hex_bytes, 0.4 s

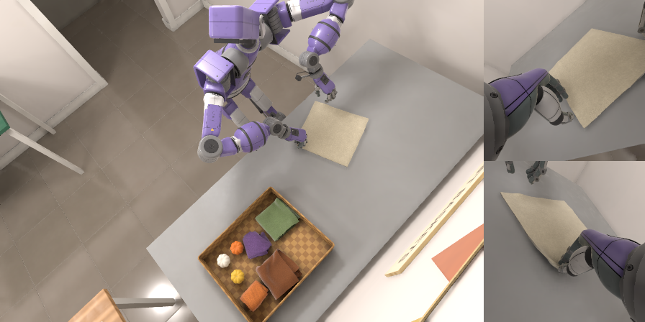R 23 1281 684, 0 100 0, 100 0 1, 0, tips 14 41 125, 20 54 127, 3 54 127, -13 47 122. L 160 1235 893, -4 99 9, -77 -9 63, 32, tips 15 -23 124, 21 -70 125, 4 -71 125, -13 -71 122. Base. Camera 1311, -17 89 42, 98 19 0

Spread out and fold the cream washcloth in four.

800800800800800800FFF80080080080080080080080080080080080081580A8178A8826B639ED7FE8188008007E48008007F38008007F4800800800800
